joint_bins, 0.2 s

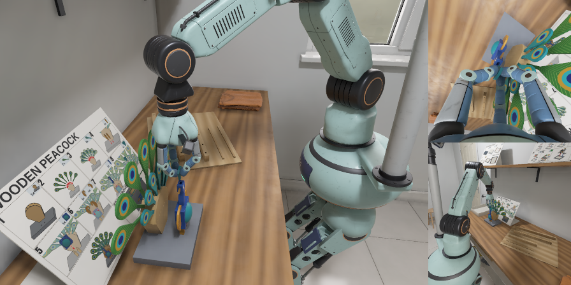R joints -37 31 82 -5 62 40, 442 334 223, -1 -1 -100, 100 -1 -1, 1, tips 0 -11 146, 6 5 144, -5 5 144. Torso joints 283. Base. Camera 312 805 595, 9 -85 -52, -99 -11 2

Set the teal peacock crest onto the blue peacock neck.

129 129 128 133 128 125 3 128 128 128 128 128 128 128 128 128 128 128 128 128
